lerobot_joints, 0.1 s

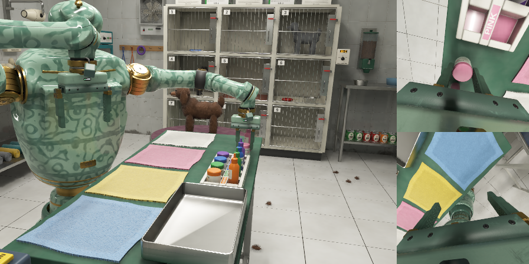R joints 133 35 -100 108 -99 110 -145, 453 -131 237, 0 0 -100, 0 -100 0, 110. L joints 67 88 -60 97 119 -100 -15, 427 536 47, 2 -1 -100, -82 -58 -1, 44. Torso joints 237. Base. Camera 1302 -501 430, -72 65 -24, 66 75 3
{"right_j1.pos": 133.1, "right_j2.pos": 34.6, "right_j3.pos": -99.7, "right_j4.pos": 107.6, "right_j5.pos": -99.2, "right_j6.pos": 110.1, "right_j7.pos": -144.6, "right_grip.pos": 100, "left_j1.pos": 66.8, "left_j2.pos": 87.8, "left_j3.pos": -60.2, "left_j4.pos": 96.8, "left_j5.pos": 119.3, "left_j6.pos": -100.4, "left_j7.pos": -14.9, "left_grip.pos": 40, "t1.pos": 237.2, "forward.pos": 0.0, "left.pos": 0.0, "turn_left.pos": 0.0}

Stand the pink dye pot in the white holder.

{"right_j1.pos": 133.1, "right_j2.pos": 34.6, "right_j3.pos": -99.6, "right_j4.pos": 107.7, "right_j5.pos": -99.2, "right_j6.pos": 110.1, "right_j7.pos": -144.6, "right_grip.pos": 100, "left_j1.pos": 67.9, "left_j2.pos": 87.9, "left_j3.pos": -59.1, "left_j4.pos": 97.0, "left_j5.pos": 120.9, "left_j6.pos": -103.2, "left_j7.pos": -13.6, "left_grip.pos": 36, "t1.pos": 237.3, "forward.pos": 0.1, "left.pos": 0.1, "turn_left.pos": 0.0}
